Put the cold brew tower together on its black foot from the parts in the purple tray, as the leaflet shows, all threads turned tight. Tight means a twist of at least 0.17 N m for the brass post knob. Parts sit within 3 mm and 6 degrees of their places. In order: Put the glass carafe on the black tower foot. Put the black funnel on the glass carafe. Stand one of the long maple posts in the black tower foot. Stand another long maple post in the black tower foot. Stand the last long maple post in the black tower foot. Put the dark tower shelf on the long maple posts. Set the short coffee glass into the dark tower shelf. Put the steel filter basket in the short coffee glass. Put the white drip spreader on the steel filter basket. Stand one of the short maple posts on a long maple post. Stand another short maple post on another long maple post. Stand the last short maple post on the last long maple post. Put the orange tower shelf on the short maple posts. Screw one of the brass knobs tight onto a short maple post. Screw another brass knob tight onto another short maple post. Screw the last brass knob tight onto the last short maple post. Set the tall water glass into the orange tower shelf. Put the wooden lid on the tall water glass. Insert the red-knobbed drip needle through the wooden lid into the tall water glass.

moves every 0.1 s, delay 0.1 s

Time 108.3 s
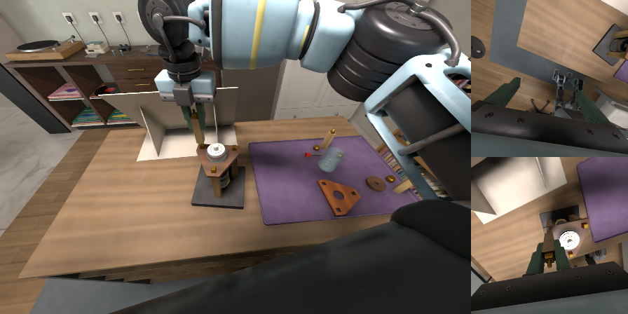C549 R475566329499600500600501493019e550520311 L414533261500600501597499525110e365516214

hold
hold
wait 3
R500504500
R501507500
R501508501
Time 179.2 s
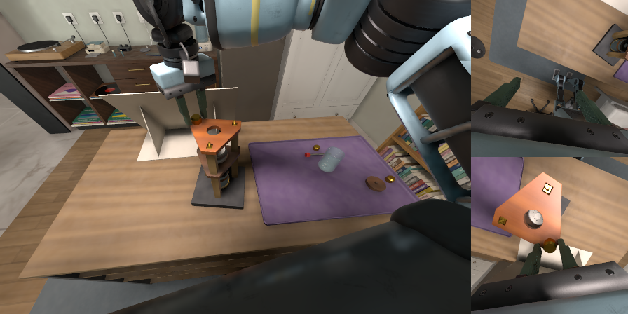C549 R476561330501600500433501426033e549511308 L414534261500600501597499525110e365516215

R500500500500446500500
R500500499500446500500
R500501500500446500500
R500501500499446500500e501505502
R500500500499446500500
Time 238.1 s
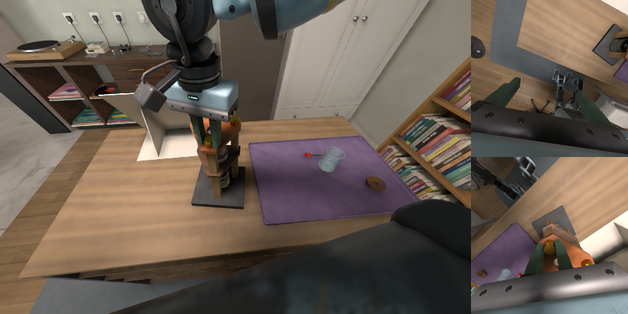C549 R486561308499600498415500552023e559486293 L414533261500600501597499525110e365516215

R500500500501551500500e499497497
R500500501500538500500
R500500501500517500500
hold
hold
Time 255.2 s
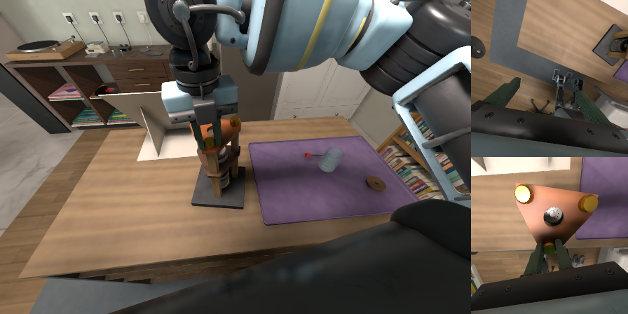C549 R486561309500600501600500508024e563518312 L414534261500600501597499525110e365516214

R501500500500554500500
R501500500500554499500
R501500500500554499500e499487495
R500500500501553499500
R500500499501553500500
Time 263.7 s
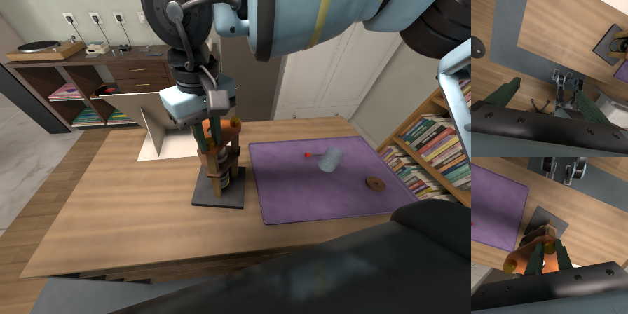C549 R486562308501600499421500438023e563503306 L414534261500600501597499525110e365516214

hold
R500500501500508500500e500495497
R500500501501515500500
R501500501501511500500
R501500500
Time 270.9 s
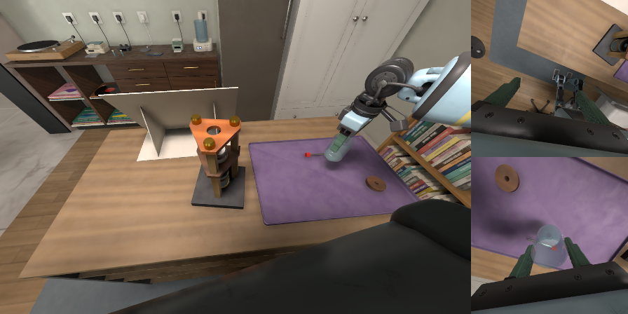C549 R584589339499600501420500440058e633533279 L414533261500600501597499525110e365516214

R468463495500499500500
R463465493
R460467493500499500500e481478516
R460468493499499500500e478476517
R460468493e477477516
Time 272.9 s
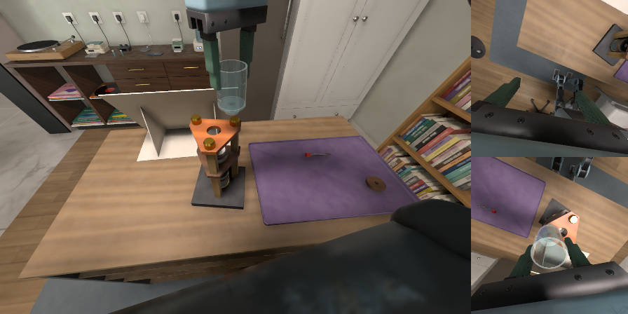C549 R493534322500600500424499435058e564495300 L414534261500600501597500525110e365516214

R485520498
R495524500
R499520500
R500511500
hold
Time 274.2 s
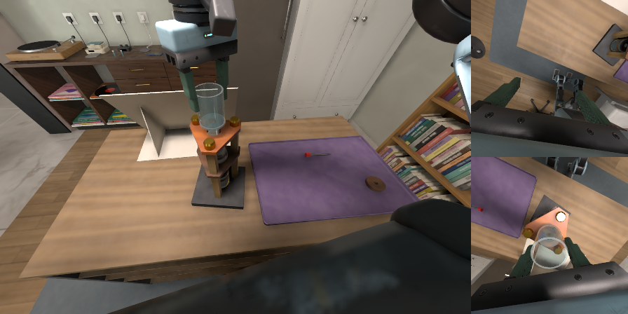C549 R487546321500600499425499434058e561499303 L414534261500600501597499525110e365516214

hold
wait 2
R500501501
R500503502
R500505501
R500505500
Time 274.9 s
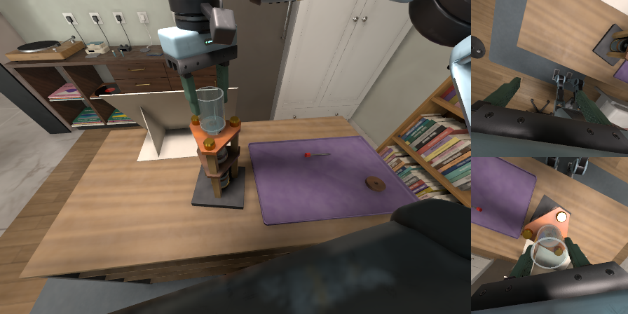C549 R487547322500600499425499434058e562500304 L414534261500600501597499525110e365516214

R500503500
hold
hold
R501503500
R501506500
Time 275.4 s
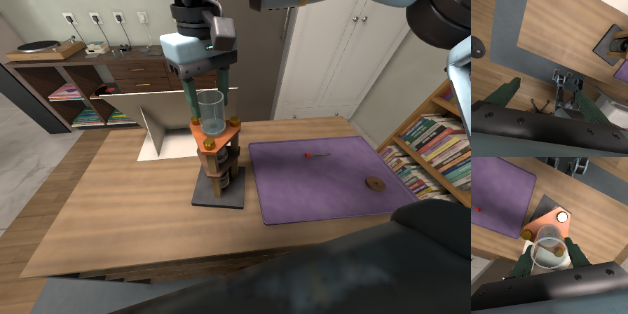C549 R487549322500600499425499434058e562501304 L414534261500600501597499525110e365516214

R500507500
R500506500
hold
hold
hold
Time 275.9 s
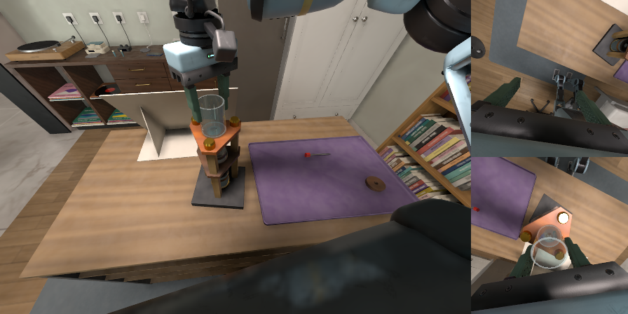C549 R487551322499600500425499434058e562502305 L414534261500600501597499525110e365516214

R500502500500500500510
hold
hold
hold
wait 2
R500488500
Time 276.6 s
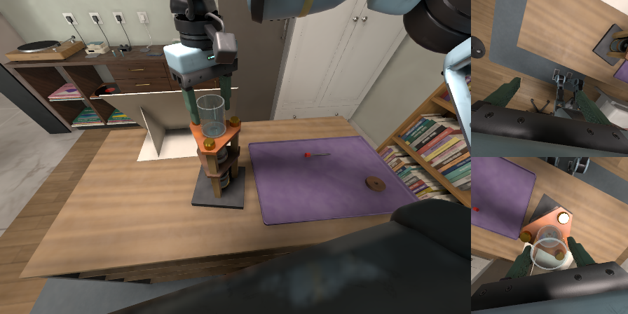C549 R487551322499600500425499434068e562502305 L414534261500600501597499525110e365516214

R500476500
R503466501
R510464502
R527477505500499500500e521490493
R543495508500498500500
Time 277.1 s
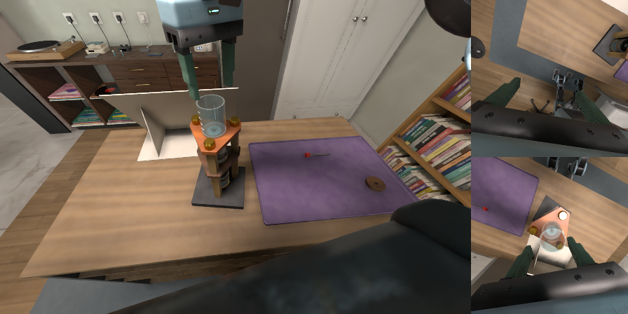C549 R493537323499600500425499434068e566496301 L414534261500600501597499525110e365516214

R551508509500498500500
R551513509500498500500
R550516509
R550517509499498499500
R550517509499498499500e542515492
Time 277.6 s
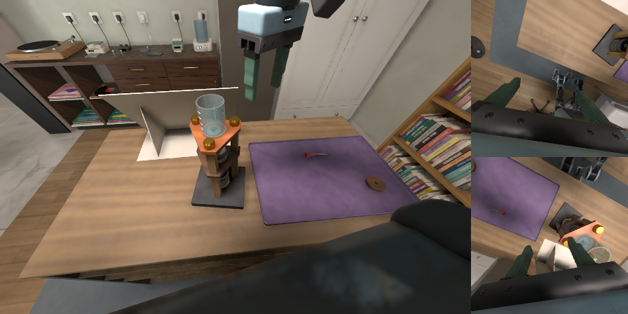C549 R520543328499600500427499431068e591503300 L414534261500600501597499525110e365516214

R550517508500498500500e542515489
R550518506500498500500e542518487
R550520505e539520486
R550522503500498499500e538522484
R549522502e536522482
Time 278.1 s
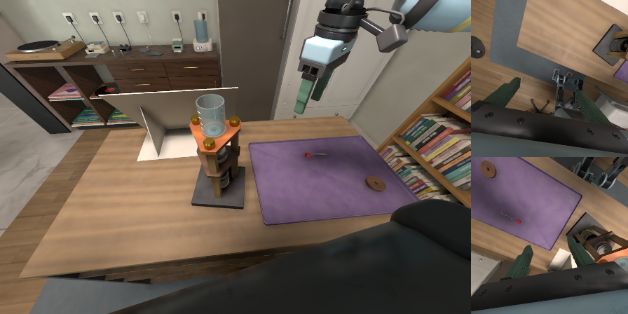C549 R547554331499600500430500429068e613513293 L414534261500600501597499525110e365516214

R548524500500498500500e535523479
R547525499500498500500
R547526498500498500500
R546526497500498500503
R546527495500498499500
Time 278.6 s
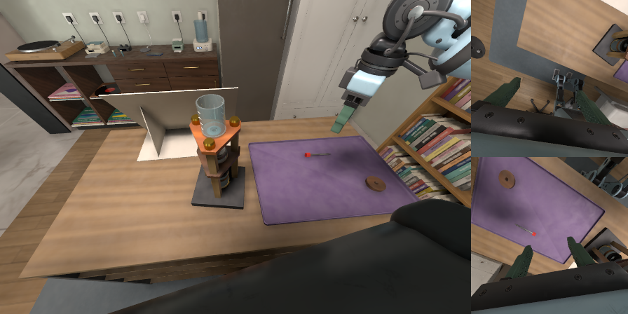C549 R573567330499600500433500426072e631527280 L414534261500600501597499525110e365516214

R546529494500498499500
R545529493
R544530492500498500500
R543530492500498500500
R544530492500498500500
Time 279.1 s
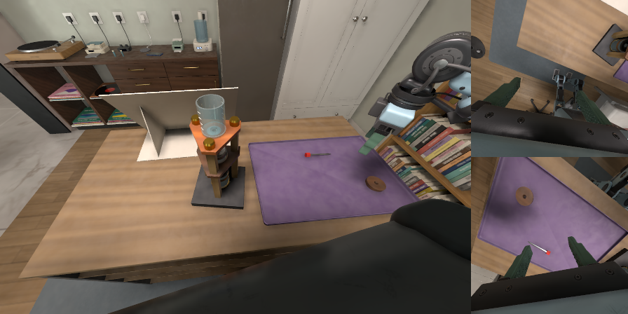C549 R598584327499600500435500424071e642540263 L414534261500600501597499525110e365516214

R544529492
R543530492500498499500
R541532492e505517475
R537533492500498500500
R526533495
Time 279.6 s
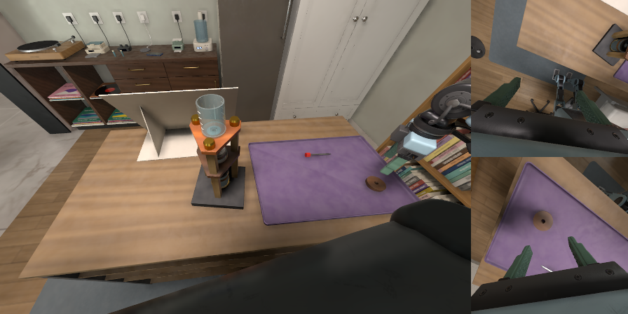C549 R621600322499600501438500422071e646549249 L414534261500600501597499525110e365516214

R515534497
R506529499
R502523499
R500512500
hold
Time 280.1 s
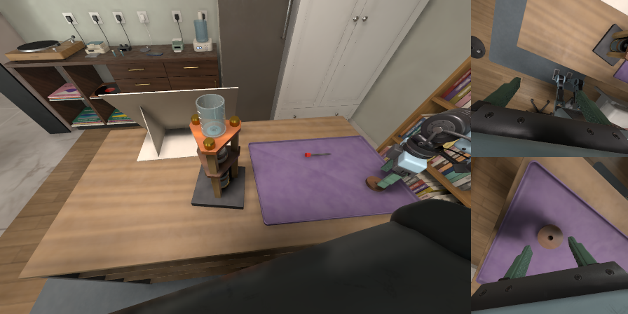C549 R625614321500600500438500421071e646549248 L414534261500600501597499525110e365516214

hold
hold
hold
R500509500
R500518499500499500500
R500521499
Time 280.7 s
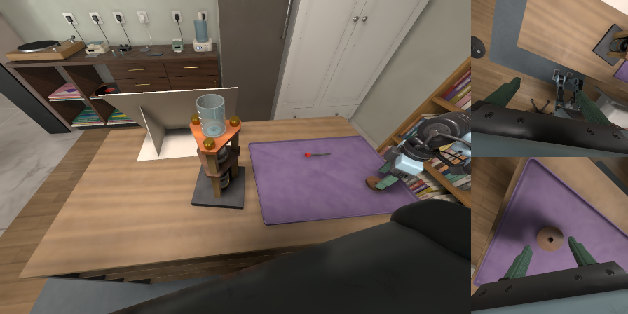C549 R625618321500600500439500421071e646549248 L414534261500600501597499525110e365516214

R500518500
R500511500
R500504500
R500500500
R500499500500500500460
R500500500500500500460
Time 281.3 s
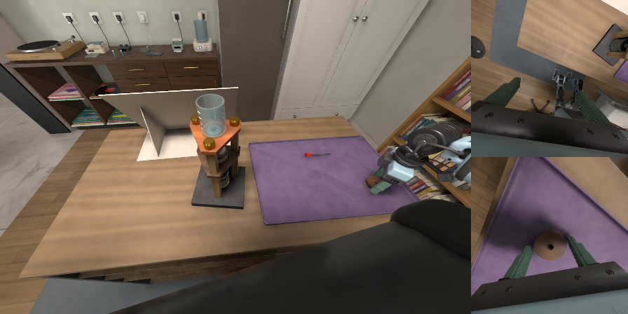C549 R625623321500600500439500421071e646549249 L414534261500600501597499525110e365516214

R500500500500500500460
R500500500500500500460
R500500500500500500490
R500500500500500500490
R500500500500500500490
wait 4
R500489500
R500476500
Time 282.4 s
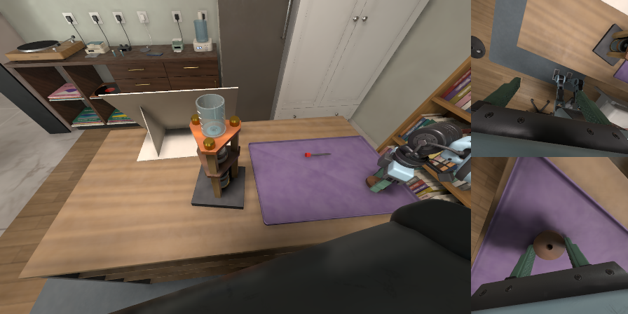C549 R625623321500600500439500421057e646549249 L414534261500600501597499525110e365516214

R498466500
R496460500
R489457500
R481458500
R471461501
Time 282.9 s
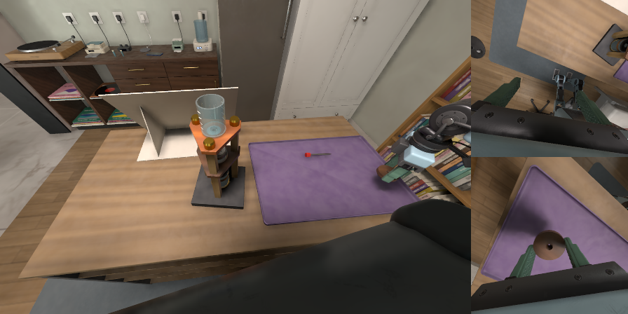C549 R620600321500600501439500421057e646548248 L414534261500600501597499525110e365516214

R463466501500499500500
R457468500
R456469500499499500500
R456470500
R456471500
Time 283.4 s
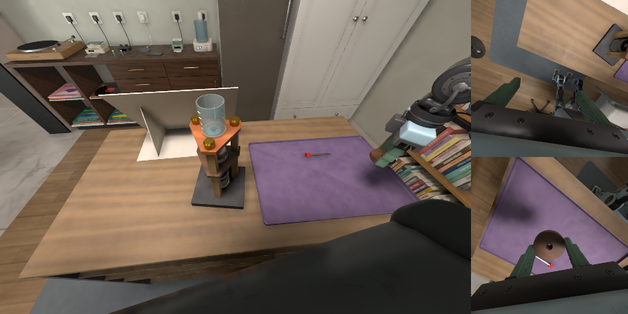C549 R600584321500600500440501420057e643542260 L414534261500600501597499525110e365516214

R456471500e486480528
R456471500e484477529
R455471501500499500500e481476531
R455473500e478475530
R453473500500499501500e475472529
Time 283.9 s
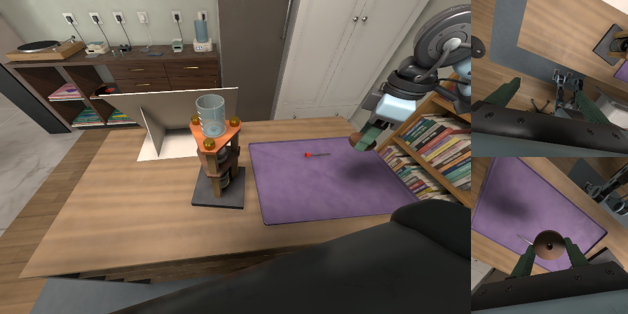C549 R576568321500600500441500419057e634529277 L414534261500600501597499525110e365516214

R454475500
R453475501
R453476501500499500500
R452477500
R452479500e463475520
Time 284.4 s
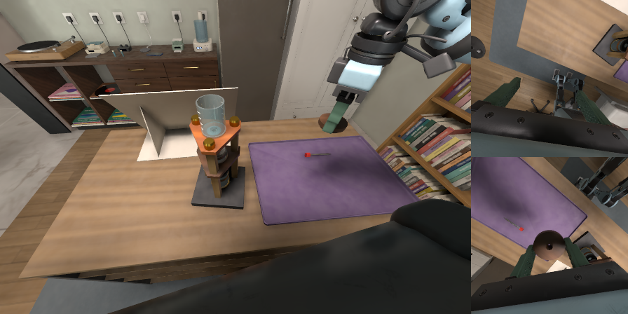C549 R550554321500600500442500419057e616516291 L414534261500600501597500525110e365516214

R451480500e460475518
R451480500500499501500e458478516
R450481500e456480514
R450483501e454482512
R450484500
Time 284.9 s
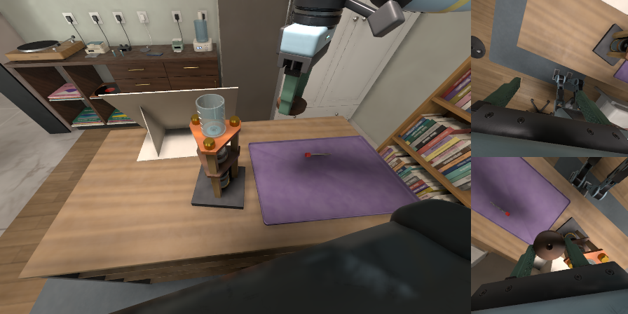C549 R523543321500600499443499418057e593504300 L414533261500600501597500525110e365516214

R449484500500499500500
R450484500
R451485500
R454489500
R460495500501499500500e460494497
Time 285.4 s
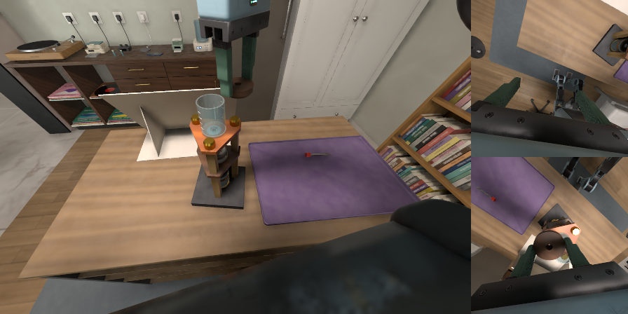C549 R496535321500600499444499417057e566498303 L414533261500600501597500525110e365516214

R476506500
R491513500
R500512501
hold
hold
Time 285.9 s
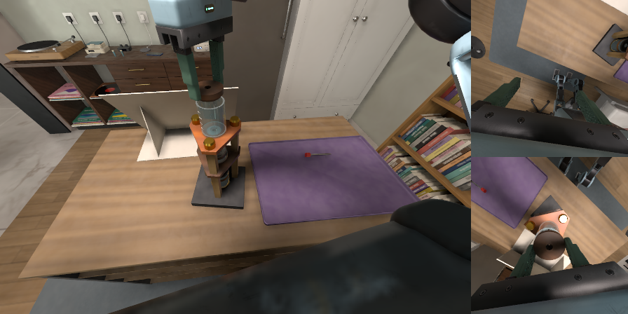C549 R487538321500600499444499417057e560499303 L414534261500600501597500525110e364516214

hold
hold
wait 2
R500504500
R499507500
R500508500
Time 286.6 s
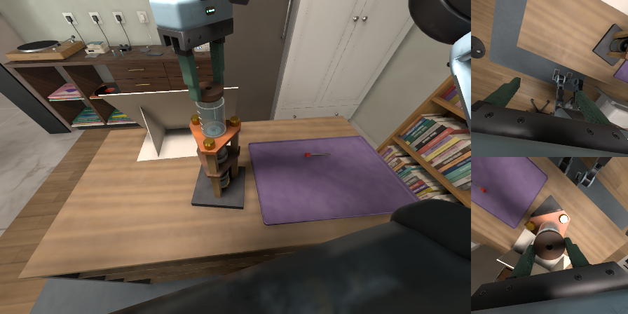C549 R487539321500600500444500417057e560500303 L414534261500600501597499525110e365516214

R500507500
R500507500
R500506500
R500504500
hold
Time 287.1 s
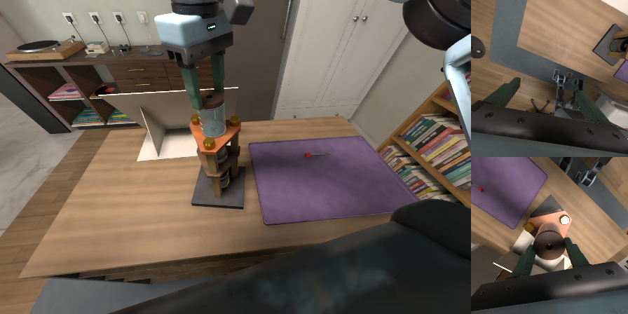C549 R487543321500600500444499417057e561501304 L414534261500600501597499525110e365516214

hold
R500501500500500500512
hold
R500501500
hold
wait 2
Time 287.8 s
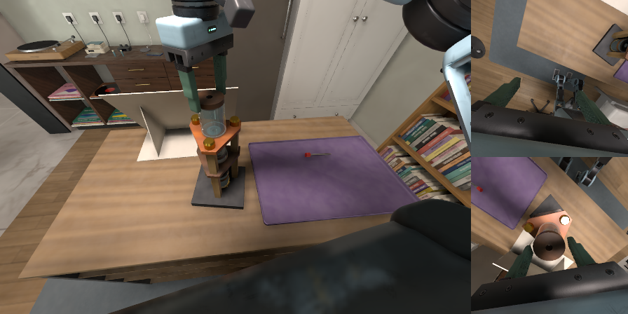C549 R487543321500600499444499417069e561501304 L414534261500600501597499525110e365516214

R500489500
R502478500
R513475501500498499500
R526480503500496497500
R539496504500493495500
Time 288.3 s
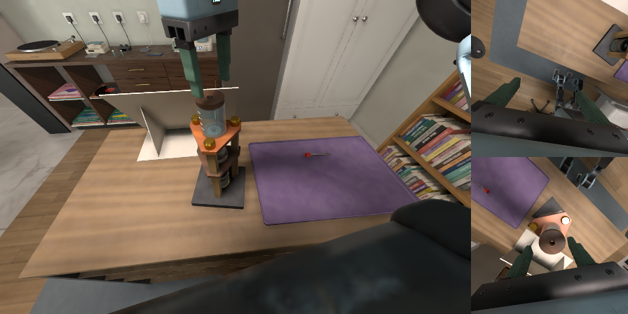C549 R495534322502600500448501415069e564498302 L414534261500600501597499525110e365516214

R547513505500491494500e536504501
R550522505500491494500
R550522506500491494500
R549524507499491493500
R548526509499491493500
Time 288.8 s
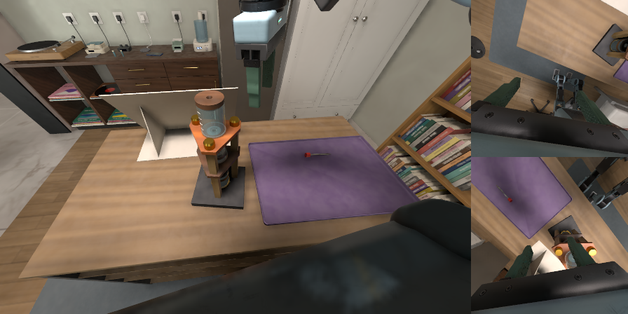C549 R519544325513599501462506408069e585504303 L414534261500600501597499525110e365516214

R546528512499491493500
R543529514499491494492e528516497
R541531516498491493500e524516497
R540532518498491493488e521517498
R537533520499491493500
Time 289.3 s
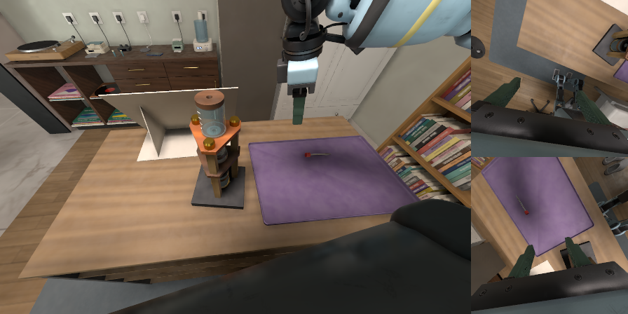C549 R542561333525597502480507402054e600513302 L414534261500600501597499525110e365516214

R536535522499491493493
R534536523498491493500
R533536523498491493494
R532536523498491493500
R532536524498491493494
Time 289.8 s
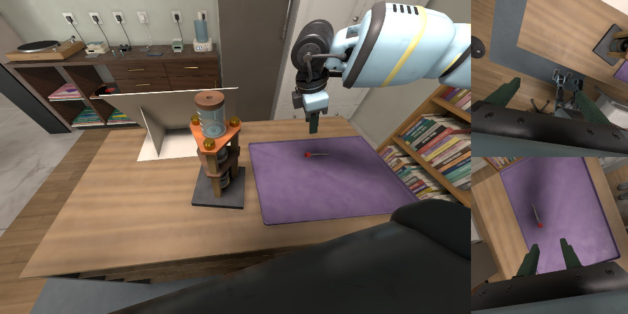C549 R563582347537593504499504400036e606524302 L414534261500600501597499525110e365516214

R530537522497492494500e502513502
R527539520497492494500
R519537515499494495500
R512535510
R506535505
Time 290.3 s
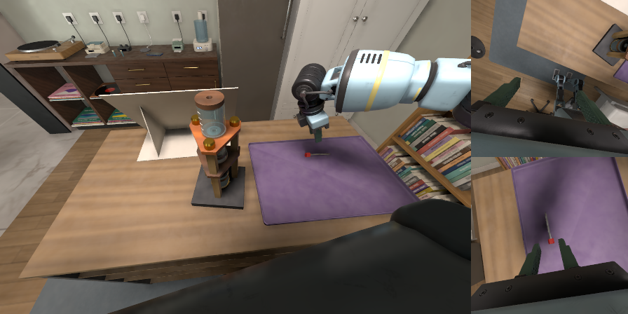C549 R573601355544590504509500400035e606532304 L414534261500600501597499525110e365516214

R502534502500500500500
R500530500
R500524500
R500514500
R500505500
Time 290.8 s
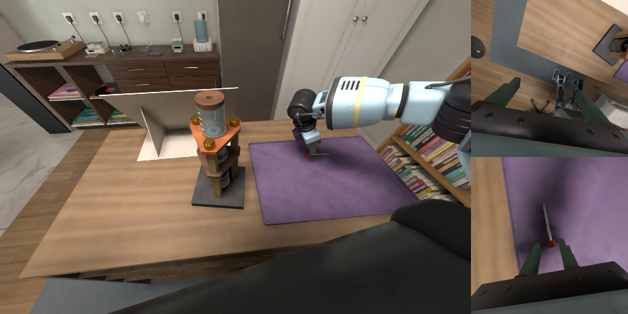C549 R574615356544589504509500400035e604539306 L414534261500600501597499525110e365516214

hold
hold
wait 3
R500508500
R500517499e495504503
R500521499
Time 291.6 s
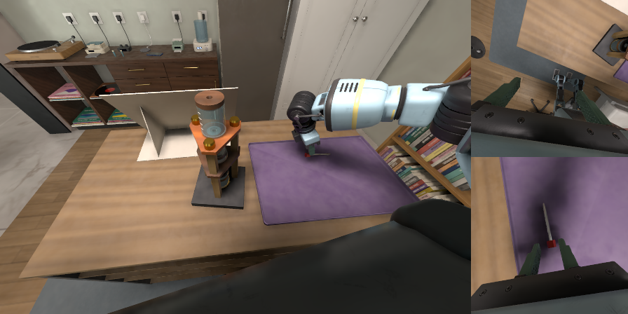C549 R574618355544590504509500400035e603540306 L414534261500600501597499525110e365516214

R500517500
R500510500
R500504500
hold
R500500500500500500464
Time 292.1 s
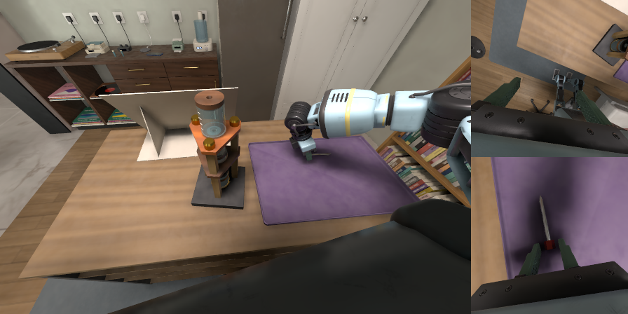C549 R574624355544590504509500400035e602542307 L414534261500600501597499525110e365516214

hold
hold
hold
hold
hold
R500487500
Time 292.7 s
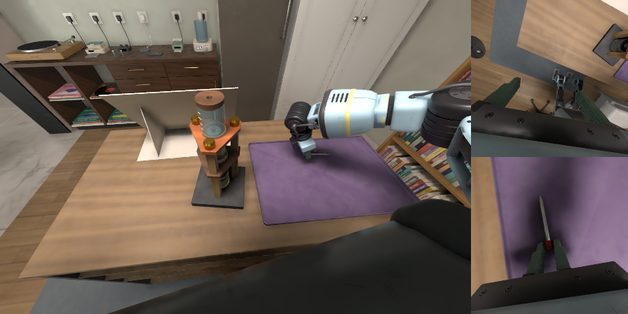C549 R574624355544590504509500400018e602542307 L414534261500600501597499525110e365516214

R500472500
R500461500
R500458500
R500455500
R500454500
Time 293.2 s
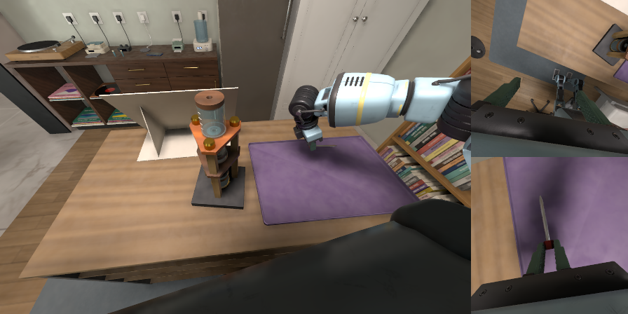C549 R574606355544590505509501400018e606534304 L414534261500600501597499525110e365516214

R498455499
R495456498500500501500e501479495
R489457496500501506500
R482458493500501511500
R474460490501501515500
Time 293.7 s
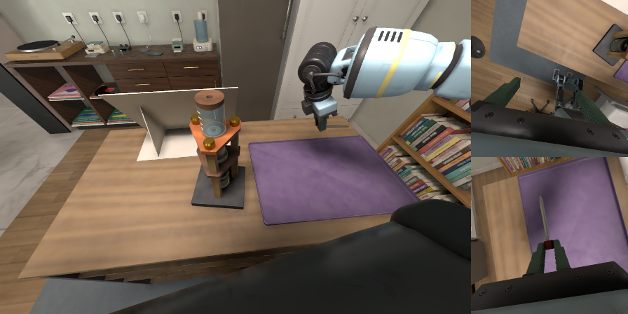C549 R571581354538592505508501400018e608523300 L414533261500600501597499525110e365516214

R469463488501501518500
R466463488501502519500
R465463488501502519500
R465463487501501519500e502489495
R465463487500501519500e502490495
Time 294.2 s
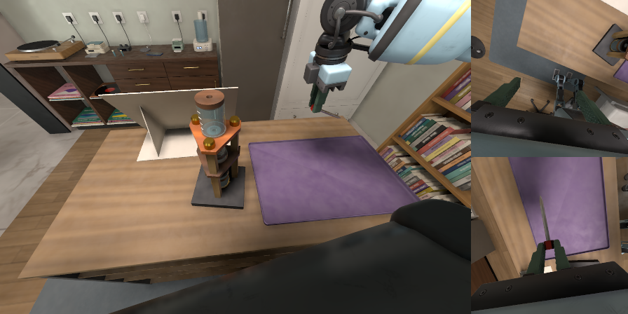C549 R553561347506600507505506400018e611518297 L414533261500600501597499525110e365516214

R465464487500502520500e501492496
R465466488500502519500
R465466488500501519500
R465467487500501519500
R463467486499501519500
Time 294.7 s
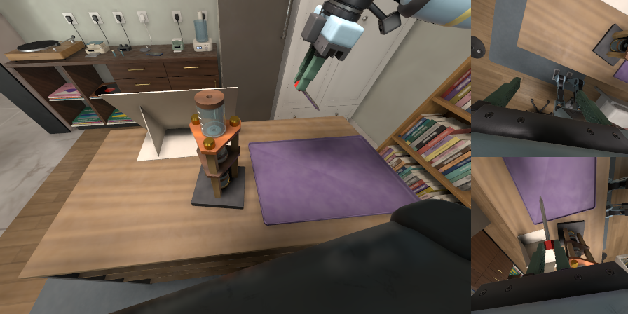C549 R534541340471595507500508400018e611515296 L414533261500600501597499525110e365516214

R461465485499501519500
R458465484499501519500e496493500
R457466483499501519500
R457468483499501520500
R457470483499501520500
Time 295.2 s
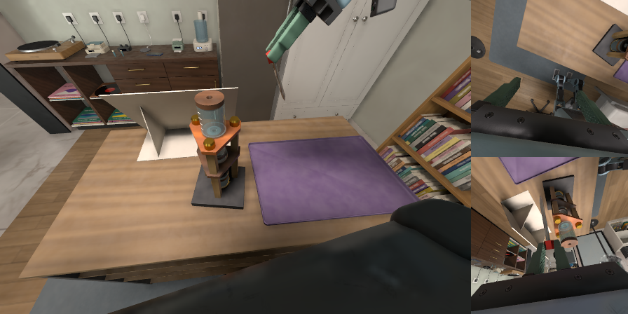C549 R512523331440580507496505400018e607513297 L414534261500600501597499525110e365516214

R457470483499501520500
R458472483499500519500e491497504
R462478484499500517500
R468484486499500515500
R481500492499500510500
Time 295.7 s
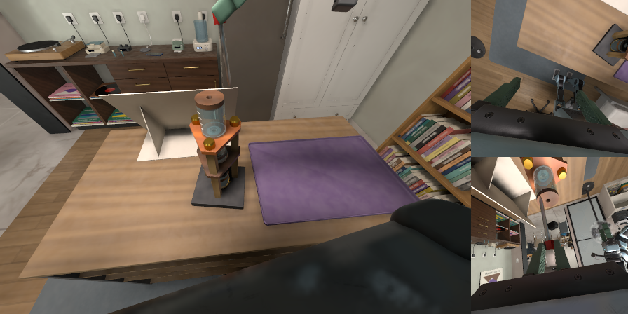C549 R490509322417555506494501400018e602512300 L414534261500600501597499525110e365516214

R493512497
R499511500
hold
R500501500
hold
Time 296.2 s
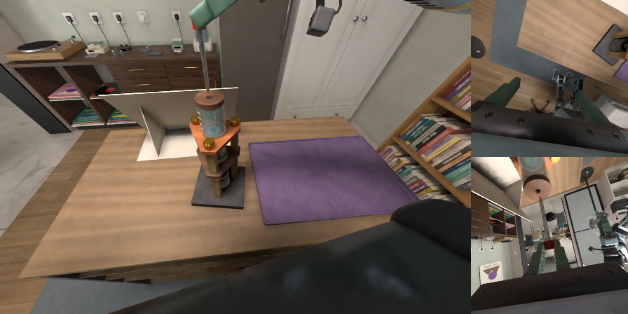C549 R487512321414550505494500400018e603514300 L414534261500600501597499525110e365516214

hold
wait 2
R500505501
R500511502500501500500
R500518502
R500522501
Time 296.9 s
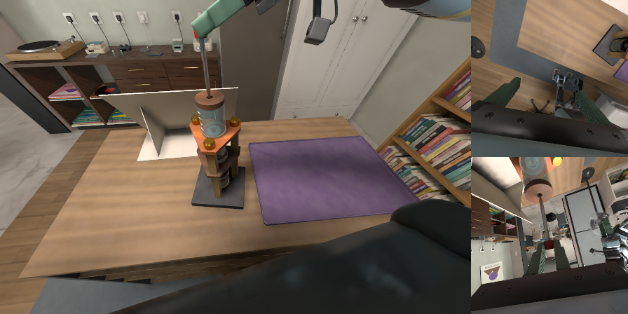C549 R487516321414550506493500400018e604516300 L414534261500600501597499525110e365516214

R500524500
R500525500e506507499
R500525499
R501524499
R501523500
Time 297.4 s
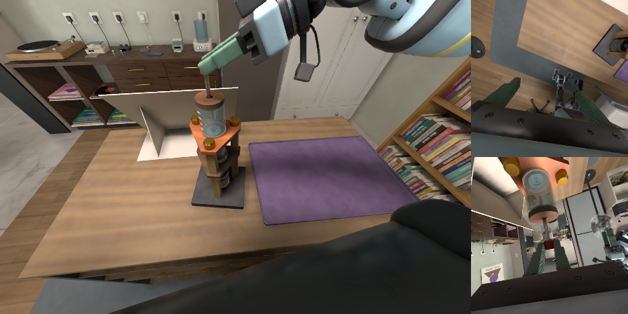C549 R487529321414550506493500400018e607521301 L414534261500600501597499525110e365516214

R500520500
R500512500
hold
hold
hold
R499501500
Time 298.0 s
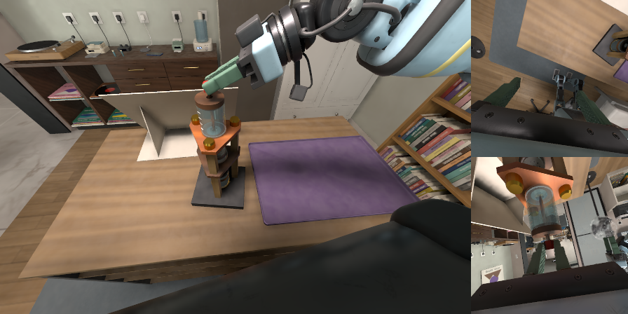C549 R487535321414550506493500400018e608524301 L414534261500600501597499525110e365516214

R499503500
R500505500
R500505500
hold
hold
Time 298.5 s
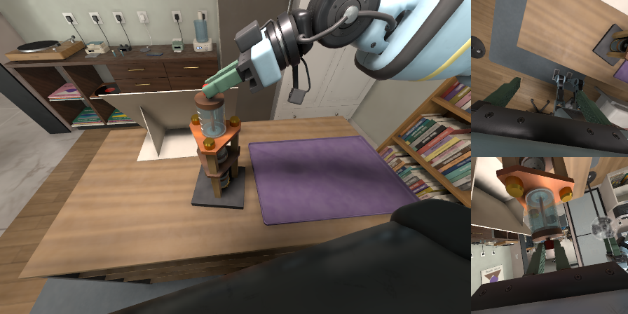C549 R486537321414550506493500400018e608524301 L414534261500600501597499525110e365516214

hold
R500503500
R501506500
hold
R500501500
hold
